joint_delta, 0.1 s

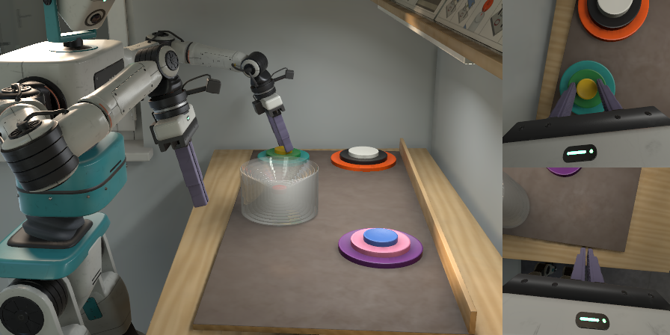R joints 91 63 -69 133 -88 100 -111, 375 -240 171, 25 0 -97, 1 -100 0, 5. L joints 102 80 -109 100 -103 68 -136, 491 500 57, 32 13 -94, 37 -93 0, 52. Torso joints 383. Base. Camera 597 -1339 603, -11 94 -32, 99 11 -2

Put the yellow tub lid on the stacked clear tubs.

R499501499501498498500502 L543497475511508517505492 T501 B500500500
